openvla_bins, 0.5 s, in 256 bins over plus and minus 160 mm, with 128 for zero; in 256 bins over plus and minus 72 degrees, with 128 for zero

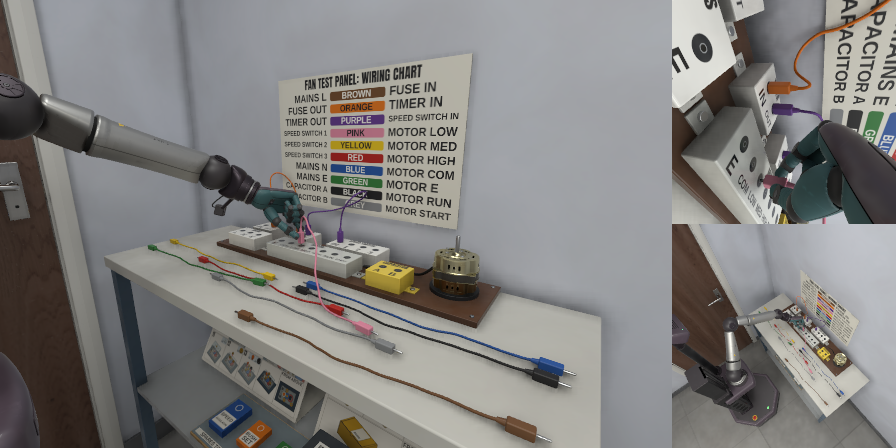R -91 23 812, 60 76 -24, 61 -24 76, 0, tips 15 37 124, 16 57 126, 7 45 63, -10 43 56, -22 42 51. Base. Camera 302, 0 -97 -25

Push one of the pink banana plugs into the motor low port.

128 139 128 128 128 128 0 128 128 128 128 128 128 128 128 128 128 128 128 128 128 128 128 128 128
